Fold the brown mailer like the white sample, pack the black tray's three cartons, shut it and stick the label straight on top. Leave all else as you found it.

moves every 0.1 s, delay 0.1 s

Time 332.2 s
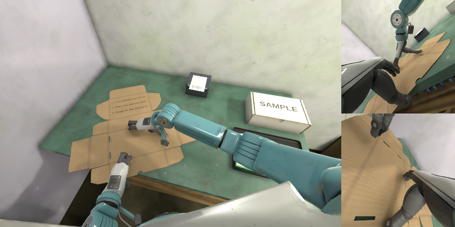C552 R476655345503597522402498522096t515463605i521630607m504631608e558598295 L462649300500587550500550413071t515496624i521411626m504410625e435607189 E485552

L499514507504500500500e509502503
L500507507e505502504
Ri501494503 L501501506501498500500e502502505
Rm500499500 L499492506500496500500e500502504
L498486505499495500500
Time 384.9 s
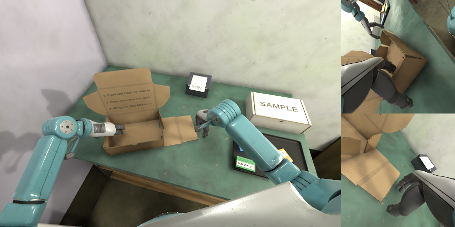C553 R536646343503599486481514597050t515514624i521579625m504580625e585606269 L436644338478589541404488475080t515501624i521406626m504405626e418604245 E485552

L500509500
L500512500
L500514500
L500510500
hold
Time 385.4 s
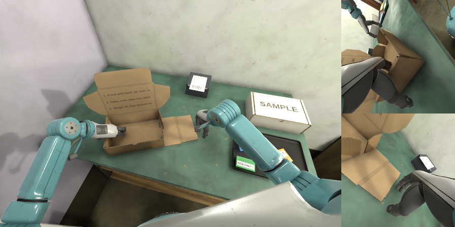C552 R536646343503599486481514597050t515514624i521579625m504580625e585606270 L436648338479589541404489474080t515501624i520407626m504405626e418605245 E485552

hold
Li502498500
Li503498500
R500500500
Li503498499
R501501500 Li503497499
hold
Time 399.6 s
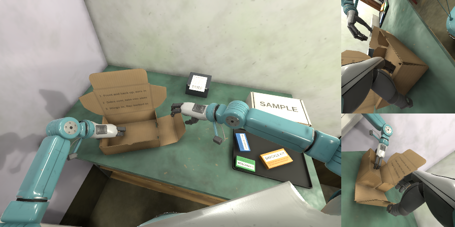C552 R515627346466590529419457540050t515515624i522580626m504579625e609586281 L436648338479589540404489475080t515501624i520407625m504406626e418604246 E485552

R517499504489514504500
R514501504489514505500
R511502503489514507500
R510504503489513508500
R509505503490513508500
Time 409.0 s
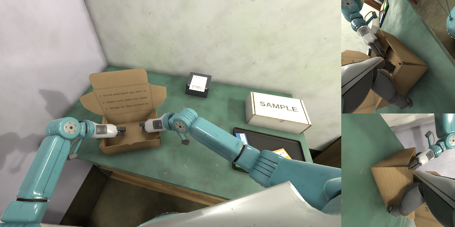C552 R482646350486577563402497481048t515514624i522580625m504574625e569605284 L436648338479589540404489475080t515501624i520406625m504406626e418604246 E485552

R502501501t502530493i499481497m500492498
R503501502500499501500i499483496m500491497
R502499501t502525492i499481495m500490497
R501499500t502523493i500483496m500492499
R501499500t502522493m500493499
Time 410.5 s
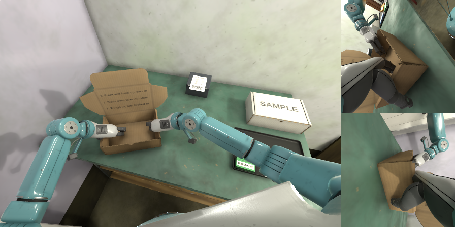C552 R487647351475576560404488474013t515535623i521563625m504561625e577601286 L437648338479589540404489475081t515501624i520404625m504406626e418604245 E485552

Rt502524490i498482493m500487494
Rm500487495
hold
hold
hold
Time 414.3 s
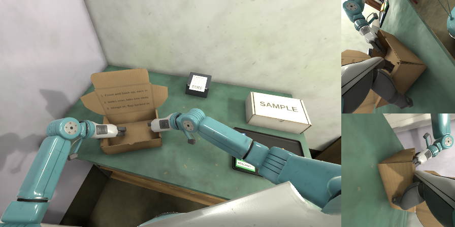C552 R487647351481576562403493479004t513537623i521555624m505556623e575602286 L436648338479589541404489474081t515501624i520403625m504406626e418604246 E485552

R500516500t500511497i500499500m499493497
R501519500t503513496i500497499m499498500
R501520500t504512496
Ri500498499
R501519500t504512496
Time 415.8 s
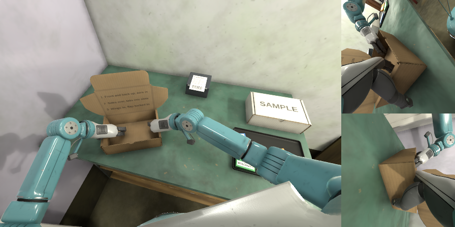C552 R487648351485577562402496481008t512534624i521556624m504556625e573603285 L437648338479589541404489474081t515501624i520403625m504406626e418604245 E485552

R500497501502502497500t500497500i500502500m500502500
R500495501t501493500i500508500m500510499
R500493500t502488500i500517501m500516499
R501484498t503484500i500521501m501520500
R502472495500501500500t502482500i500521501m501519501
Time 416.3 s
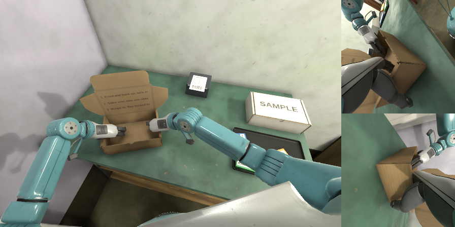C552 R488645351489577563401500483030t513524624i521569625m503569624e573604284 L437648338479589541404489475081t515501624i520403625m504406626e418604245 E485552

R503461493m500513501
R505457493498501501500t501492500i500506500
R509463497493502505500m500503500
R513472501487504508500
R517478504485505509500
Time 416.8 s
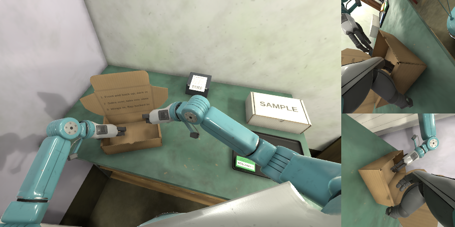C552 R491626348487580558401494486062t515508624i521585625m504586625e579601286 L437648338479589541404489474081t515501624i520403625m504406626e418604245 E485552

R519481505485505510500
R520484506485505510500
R520485507485505509500
R518486508485505509500e508496501
R516487509485505510500
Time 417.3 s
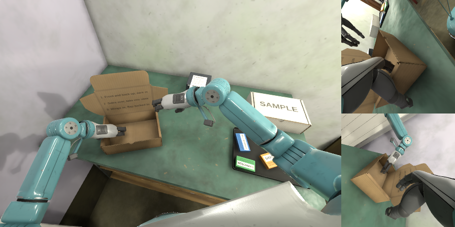C552 R501617349477590537403475499063t515508624i521585625m504586625e586597288 L436648338479589541404489475081t515501624i520403625m504406626e418604245 E485552

R512486510485505510500
R509484511486505511500
R505482513489505513500
R502480514492506515500
R499479516493506516500
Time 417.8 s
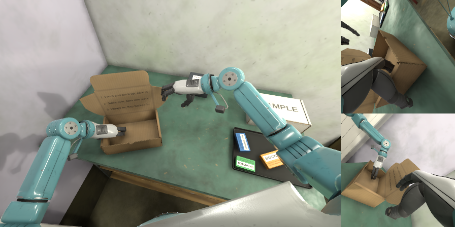C552 R505608354459589518411456516063t515508624i521585625m504586625e586596289 L436648338479589541404489475081t515501624i520403625m504406626e418604245 E485552

R497479517492505516500
R495479518492505516500
R493481517493505516500
R490484516493506516500
R487487514493506516500
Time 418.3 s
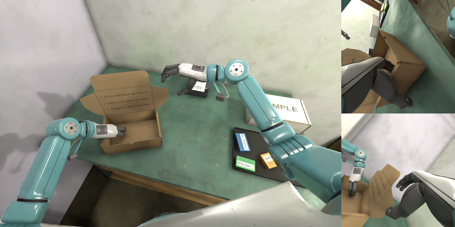C552 R502596362436576511430436531063t515508624i521585625m504586625e579598291 L436648338479589541404489475081t515501624i520403625m504406626e418604245 E485552

R480493509494504513500
R473497505495503510500
R465500499497502506500
R462500495
R466501494
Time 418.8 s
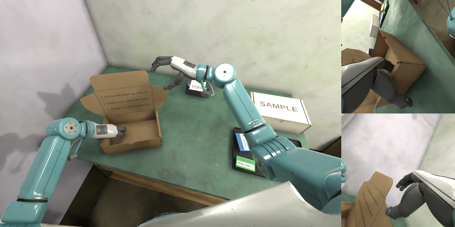C552 R488593365423563509445427541063t515508624i521585625m504586625e568600291 L436648338479589541404489475081t515501624i520403625m504406626e418604245 E485552

R475500496
R487501498
hold
R500501501
hold
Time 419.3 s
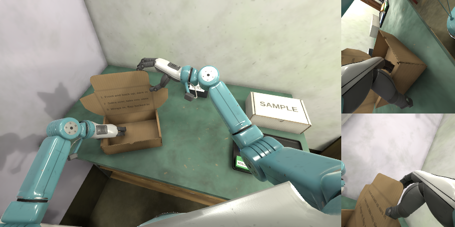C552 R479593363423563510445427541063t515508624i521585625m504586625e564600292 L436648338479589541404489475081t515501624i520403625m504406626e418604245 E485552

R500501501501500501500
R500503500507498502500
R500504499514496504500e498503496
R501504498517495505500e500502497
R501503497518494505500e499502497
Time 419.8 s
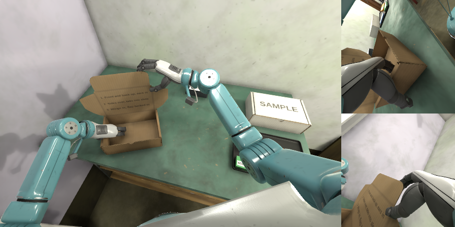C552 R480594363420557516447419526063t515508624i521586625m504586625e563601290 L437648338479589541404489475081t515501624i520403625m504406626e418604245 E485552

R502502495518494505500e500500499
R502503494518494505500
R502504494518493504500e499499501
R501505494518493503500t496500501i501499501e501498504
R501506495519494503500t495500500e500497505
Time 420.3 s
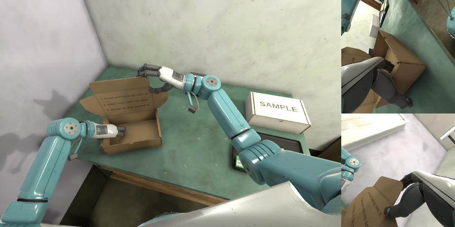C552 R480594359413544523453412493064t520508624i520588625m504586625e563601290 L436648338479589541404489474081t515501624i520403625m504406626e418604245 E485552

R501507496519494502500t493500500
R501509496519493502500t492500500i501496500
R501510496520493501500t494502500i501498500m500499500
R501512496520493501500t496506500i501496500m500497500
R501514496519493500500t497506499i501496500
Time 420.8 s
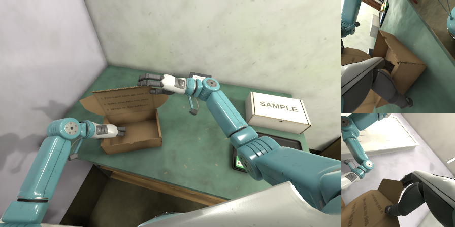C552 R481597356409533526459419459059t518513625i520589625m504585625e561600293 L436648338479589541404489474081t515501624i520403625m504406626e418604245 E485552

R501517496518493499500t497502500i501494500
R500521496517495499500t497497500m500501500
R500528497511499500500t498494500
R500532499503503502500t498498500m500497500
R499531500495507503500t499499500m500497500
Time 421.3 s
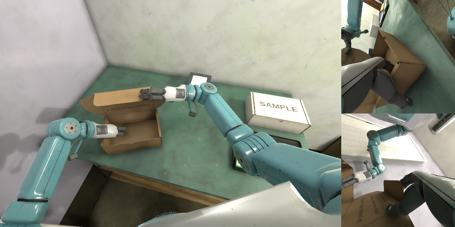C552 R481608354407525529462429440058t516514624i520590625m504584625e558599294 L436648338479589541404489474081t515501624i520403625m504406626e418604245 E485552

R498527501488509503500i501494500
R499523502485510501500t500499500
R498520504483510500500t500494500i500499500m501500500
R498516505483510499500
R498512505482510499500i500501500
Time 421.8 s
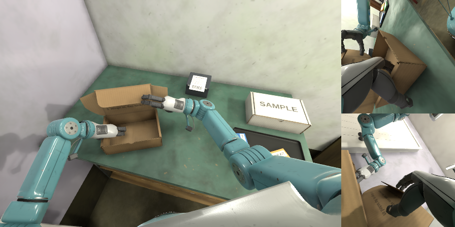C552 R481617356412529537458416467062t515510624i521585625m504589626e556604285 L436648338479589541404489474081t515501624i520403625m504406626e418604245 E485552

R497509504482510498500e505510482
R497507504484509498500m500494499
R499505503489506498500
Rm499493499
Rm499493499
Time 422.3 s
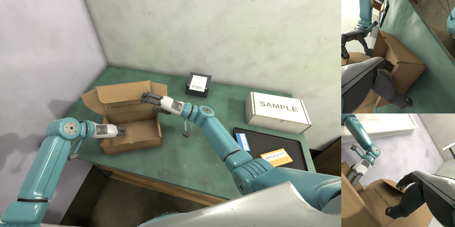C552 R481620357417539540454412491064t515508624i521585625m505589625e558607279 L437648338479589541404489474081t515501624i520403625m504406626e418604245 E485552

hold
Rm499493500
hold
Rm500494500
hold
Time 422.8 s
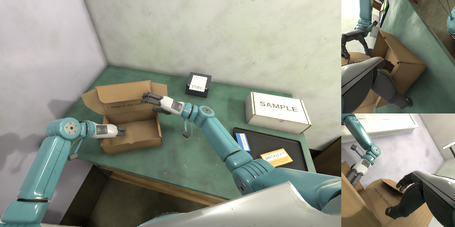C552 R481620357417540540453412491062t515508624i521585625m504585625e558608279 L436648338479589541404489474081t515501624i520403625m504406626e418604245 E485552

hold
R500500499506496500500t500502500i500497500m500495500
R502498497513493501500t500507500i500492500m500492500
R505495497516491501500t500501500i500497500m500499500
R510491498516490501500t500506500i500497500m500499500
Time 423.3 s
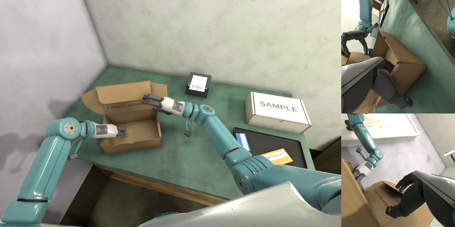C552 R481619355414533539456414474053t515512624i521580625m504581625e557606283 L437648338479589541404489474081t515501624i520403625m504406626e418604245 E485552

R520486500516490500500
R530483502514492499500t500507500i500497500m500496500
R533486502507496498500i500496500m500495499
R530492500498500498500t500504499i500496500m500495499
R524498497490504499500t500506499i500495499m500495499
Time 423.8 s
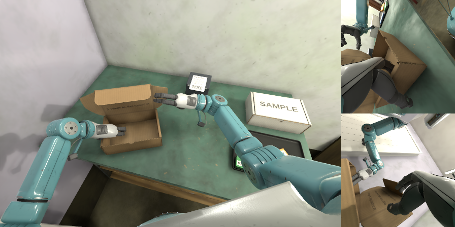C552 R495612355411529535457421456044t516519624i521577625m504578625e566604286 L436648338479589541404489474081t515501624i520403625m504406626e418604245 E485552

R520501497486507499500t499500500i500499500m500499500e521508479
R517503497484509499500t500503500i500498500e520507477
R514504497484510499500t501514498i500490499m500496500
R512505497484510499500t500501500i500500501m500500501
R511506498483509499500t500495501i500502501m500498501
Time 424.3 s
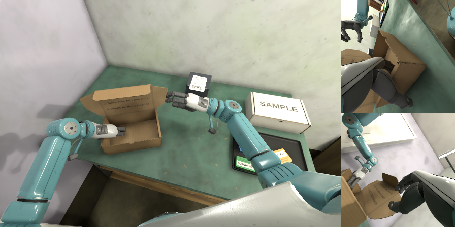C552 R504614353417541539451414486028t516528623i521569625m504574625e575608274 L436648338479589541404489474081t515501624i520403625m504406626e418604245 E485552

R509507499483509499500i500505501
R507507499484509499500
R505507500484509498500
R504507504484510498500
R503509513489513498500
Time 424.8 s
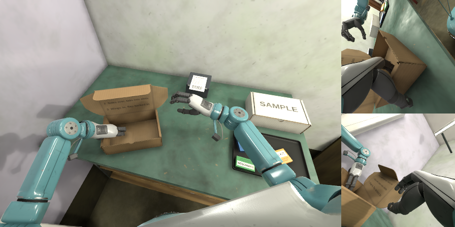C552 R508618353425555538450416521040t515519625i521574626m504574626e582608267 L436648338479589541404489474081t515501624i520403625m504406626e418604245 E485552

R504511523494515497500
R501508530497514496500e498498511
R496505532498511496500
R487503525499504497500
R478501513499498499500
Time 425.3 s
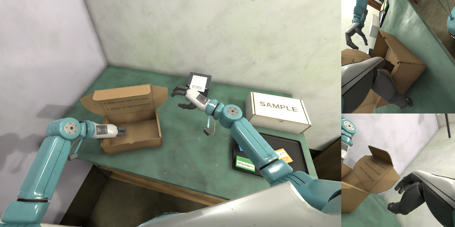C552 R508621367437561547451421537040t515519625i521574626m504574626e579607273 L436648338479589541404489474081t515501624i520403625m504406626e418604245 E485552

R481500491500494500500
R487501473500491500500
R488501465500489500500
R484500467500488500500
R476501474500489500500i501501500
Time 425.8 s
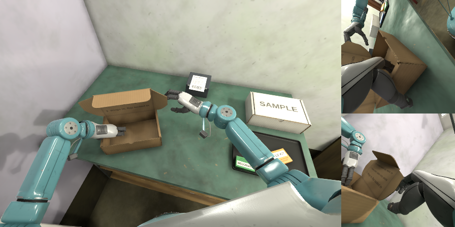C552 R499621355430561537446421529040t515519625i521573625m504574626e579608270 L436648338479589541404489475081t515501624i520404625m504406626e418604245 E485552

R470501481500490500500i501502500
R465500489500493499500
R463500496i501503500
R466500505i501503500
R470500511500500500500e479498516
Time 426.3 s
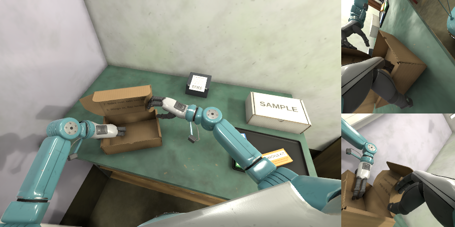C552 R482621350427562530443421523040t515519625i522575625m504573625e571609274 L436648338479589541404489474081t515501624i520404625m504406626e418604245 E485552

R477500518i499500500m500502500e480495519
R484501521i499499500e481494518
R491500516m500503500e487495513
R496500509m499504501
hold
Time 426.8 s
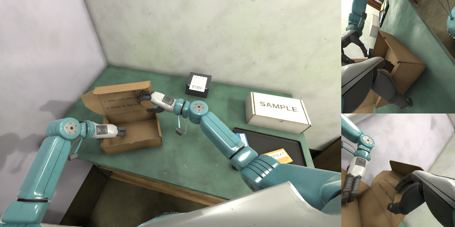C552 R475621358427562530443421523040t515519625i521574625m504573625e563606281 L436648338479589541404489474081t515501624i519403625m504406626e418604245 E485552

hold
R500501502
Rm500503501
Rm500503501
R500501499
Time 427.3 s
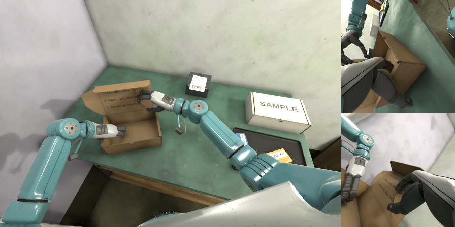C552 R475621358427562530443421523041t515519625i521574625m504574625e563606281 L436648338479589541404489474081t515501624i519403625m504406626e418604245 E485552

R504501487
R509502472
R513504459
R514504455
R509503469
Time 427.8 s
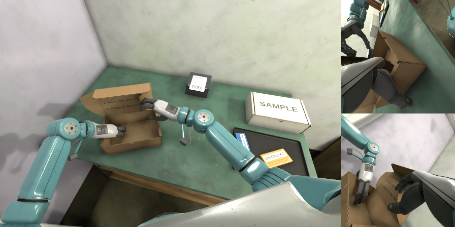C552 R480623343427562530443421524042t515519625i521574625m504577626e573610269 L436648338479589541404489474081t515501624i519403625m504406626e418604245 E485552

R503501489m500498499
hold
hold
hold
hold
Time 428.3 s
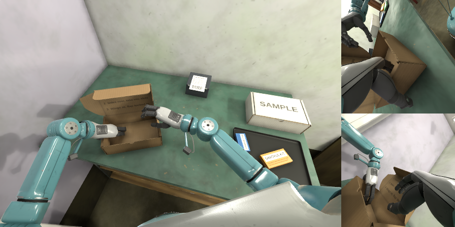C552 R481623340427562530443421523041t515519625i521574625m504575625e574610266 L436649338479589541404489474081t515501624i519403625m504406626e418604245 E485552

hold
R502501499501497493500t500499500i500501500m500501500
R505502497501494486500t500494500i500507500m500507500e527486526
R507503497501492483500t500488500i500512500m500512500 L498505499
R506503497501492483500t500484500i500516500m500516500 L496503500499501502500
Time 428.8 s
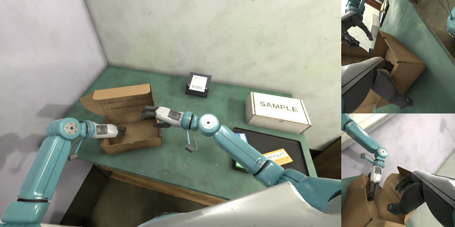C553 R483624338436572526430431518052t515514625i521580625m504581625e582606274 L436648338479589541404489474081t515501624i519403625m504406626e418604245 E485552

R505502498502492483500t500486500i500514500m500513500 L491497502
R504502499502493482500 L488488504499501501500t500499500i502504501m500501500
R503502499502493482500 L493470502t499500500i501502501m500499500
R502502499502493483500 L499457498t500501500i500501500e494496504
R502501499503495486500m500501500 L501463495t500501500
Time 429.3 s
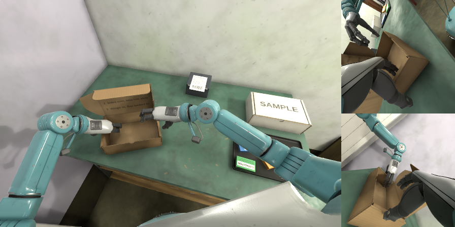C553 R486625337459588522410457505079t515500625i521594625m504594625e584599285 L433637338479589540404488476080t515501624i521406626m504406626e415602247 E485552

L500482497
hold
Lt500499500
R500500500501500498500 L499498499500500499500m500501500
R500500501504498493500 L497492497500498495500
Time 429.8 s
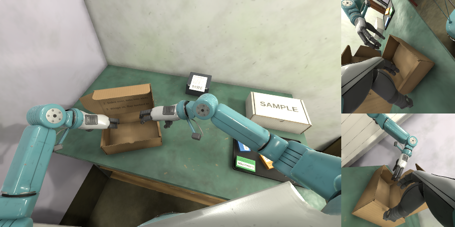C553 R486626337465591524407464502080t515500625i521594625m504594625e584599287 L433632337479589540404488476080t515501624i521406625m504405626e414602247 E485552

R500500502506497489500 L495487496499497491500
R500501503507497486500 L494485495499497490500
R501501503507497485500 L492485495500496489500
R501501504508496485500 L488490495499494486500
R501502505508496484500 L483495495499494484500
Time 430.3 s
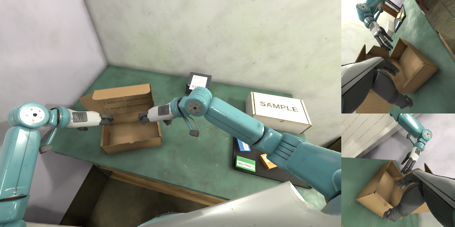C553 R488626339486593534401487493080t515500625i521594625m504594625e580596293 L430625335494592538405507468079t515500624i521406625m504406626e412602245 E485552

R501503506508496484500 L479498495499494483500
R501506507508497485500 L478498496499493482500
R500515507506498488500 L479498498499493482500
R500527507504498493500 L480498500499493483500
R499541506502499497500 L481498501501493484500
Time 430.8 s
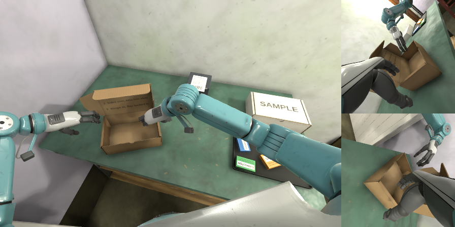C553 R489632343505589545401512488080t515500625i521594625m504594625e574594298 L420624333520591537417535457079t515500624i521406625m504406626e410602242 E485552

R499547505 L483498503503492484500
R499537503 L485499505505490485500
R500524501 L486499506506489487500
R500514500 L487498508506489487500
R501509499 L487498510507489487500
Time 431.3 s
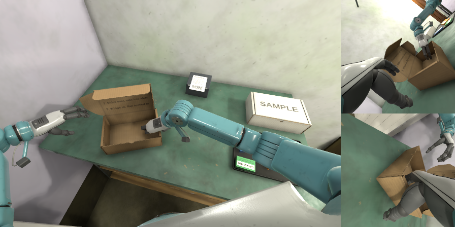C552 R488648345505589546401511488079t515500625i520593625m504594625e571597294 L412622337535579549438559449079t515500624i521406625m504406626e412603242 E485552

L487499513507489487500
R502508501i502502500 L488500515507489487500
L489499517507488486500
Ri503503500 L490499516506490488500
Ri504504500 L494500510503494493500
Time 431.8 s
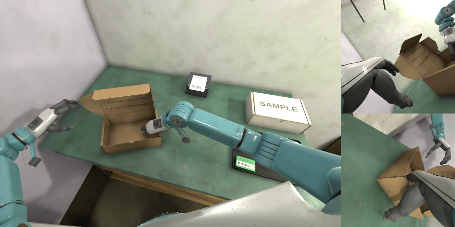C552 R488648345503589545401510488079t515500625i519592625m504594625e571598294 L406621344541563566466578448079t515500624i521406625m504406626e417604246 E485552

hold
Ri504504500
Ri504505500
hold
Ri504505500
L499501502
Ri504505499
